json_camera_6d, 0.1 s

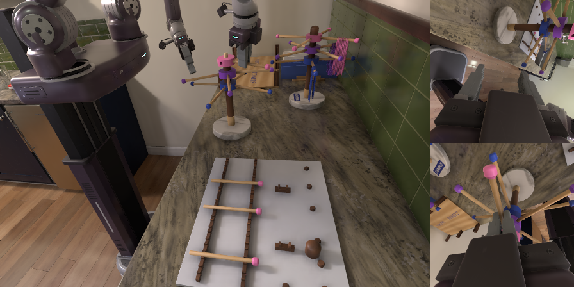R 92 -257 762, 8 59 81, -58 69 -44, 8. L -103 -329 1030, 35 91 -24, -6 -23 -97, 66. Base. Camera 508, -11 -82 -57
{"right": {"position": [0.092, -0.257, 0.762], "rotation": [0.814, 0.429, -0.391, -0.575, 0.688, -0.443], "gripper": 0.008}, "left": {"position": [-0.103, -0.329, 1.030], "rotation": [0.936, -0.350, 0.030, -0.056, -0.232, -0.971], "gripper": 0.066}, "base": [0.000, 0.000, 0.000]}

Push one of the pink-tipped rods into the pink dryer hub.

{"right": {"position": [0.092, -0.257, 0.762], "rotation": [0.814, 0.430, -0.390, -0.575, 0.687, -0.444], "gripper": 0.023}, "left": {"position": [-0.102, -0.329, 1.030], "rotation": [0.936, -0.350, 0.030, -0.055, -0.232, -0.971], "gripper": 0.066}, "base": [0.000, 0.000, 0.000]}
